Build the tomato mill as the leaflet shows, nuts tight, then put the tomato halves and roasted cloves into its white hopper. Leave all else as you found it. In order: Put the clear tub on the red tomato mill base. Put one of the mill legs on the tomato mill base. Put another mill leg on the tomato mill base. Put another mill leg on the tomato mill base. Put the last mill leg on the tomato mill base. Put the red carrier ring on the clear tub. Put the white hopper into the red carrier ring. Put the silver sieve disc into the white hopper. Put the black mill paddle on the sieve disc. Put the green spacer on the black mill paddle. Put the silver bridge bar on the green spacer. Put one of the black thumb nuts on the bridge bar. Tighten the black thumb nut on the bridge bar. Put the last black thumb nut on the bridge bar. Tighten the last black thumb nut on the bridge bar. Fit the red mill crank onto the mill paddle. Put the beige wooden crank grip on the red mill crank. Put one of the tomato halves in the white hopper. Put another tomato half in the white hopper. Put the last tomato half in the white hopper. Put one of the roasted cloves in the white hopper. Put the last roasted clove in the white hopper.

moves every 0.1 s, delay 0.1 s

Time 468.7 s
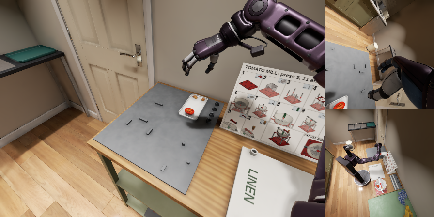C541 R522557362488594532401492487058t513504605i520575606m505575605r492534555l482533550e582538301 E486541

R502531515494517501500
R502531515494517501500
R502531516495517501500e498506504
R501531516495516501500
R502531515495516501500
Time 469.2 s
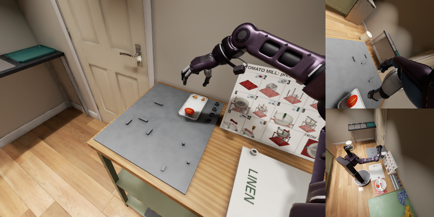C541 R524574371495597524402491518058t513504605i520575606m505575605r492534555l482533550e581542302 E486541

R502531515495517501500
R502530515495517500500
R502531516494516500500
R502531516494516501500
R502531516495517501500e490507508
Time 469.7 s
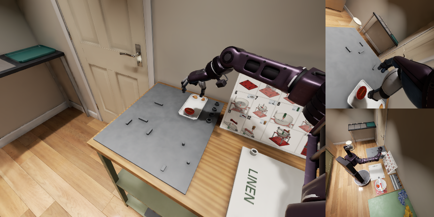C541 R525591379500599513412493547058t513504605i520575606m505575605r492534555l482533550e577547307 E486541

R502531515495517501500e488505509
R502531515495516501500
R502530515495516500500
R502528514495515500500
R502524510497511500500
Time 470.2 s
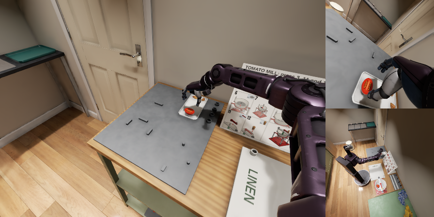C541 R527608388500600503431498572058t513504605i520575606m505575605r492534555l482533550e569552312 E486541

R501519505499506500500
R500511502500503500500
R499504500
hold
hold
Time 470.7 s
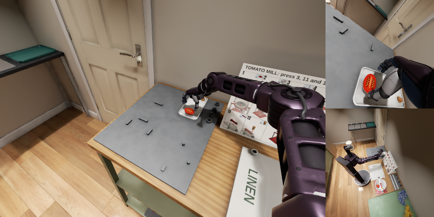C541 R527616390500600500437500578058t513504605i520575606m505575605r492534555l482533550e567555313 E486541

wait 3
R500498498
hold
hold
R499499498
hold
R499500498t500498500i500502500m500502500
R499508498
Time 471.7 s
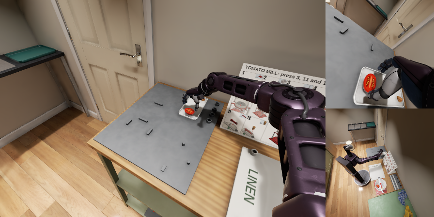C541 R528615390500600500437500578058t513504605i520575606m505575605r492534555l482533550e567555313 E486541

R499517498t500498500
R499519498500501500500
R499516499
R499509499
R499504498
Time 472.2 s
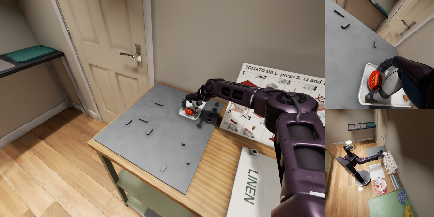C541 R527623390500600500438500578062t513502605i520577606m505577605r492534555l482533550e566559313 E486541

hold
hold
Rt500505500i500497500m500495500
hold
Ri500497500m500495500
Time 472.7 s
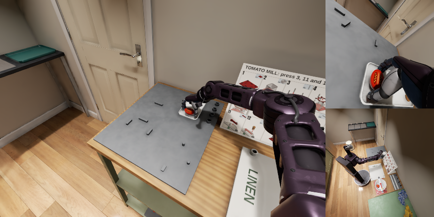C541 R527624389500600500438500578056t513505605i520575606m505573605r492534555l482533550e566560313 E486541

Rt500504500i500497500m500495500
Rt500504500i500497500m500495500
Rt500504500i500496500m500495500
Rt500504500i500496500m500495500
Rt500499500i500496500m500500501
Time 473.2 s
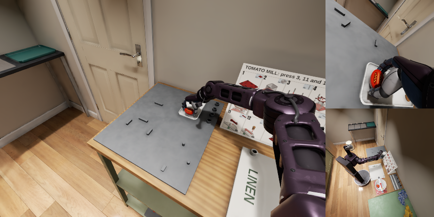C541 R527624389500600500438500578047t513509605i520570606m505567605r492534555l482533550e566560313 E486541

R499499499i500496500m500501500
Rt499500500i500501500m500499500
R499498499t500507499i500500499m500497499l500500499
R499492499t500511499i500497499m500494499r500500498l500500498
R499484498500499500500t501513499i500494500m500494499e502489500
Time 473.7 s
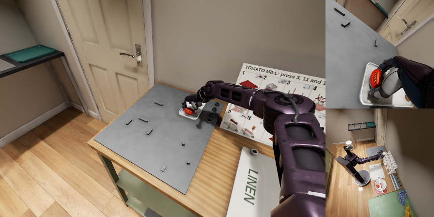C541 R527623390500600500438500578044t512511604i520569605m505566605r492534555l482533550e566559313 E486541

R499474496500498499500i499494500m500494499r500500497l501500498
R499466493500497499500t501511499i499492500m500493499l501500498
R497458486499492497500t501511498m500492498r500500498
R496452480498487495500r500500498l500500498
R495449476498485494500t501512498r499500498l500500498e509473492
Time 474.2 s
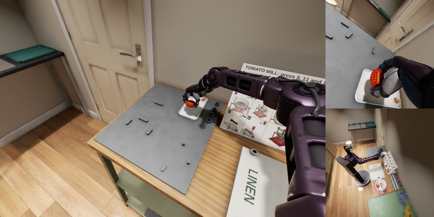C541 R527604384504600499429504570040t513512604i520567605m505564605r492534552l483533547e571549311 E486541

R495448475498485494500e507473492
R495448475498485494500m500494499r500500498l500500498e505476492
R495448475498484494500e502477493
R495449476498484494500e499477494
R495451477497485494500r500501498l500501499
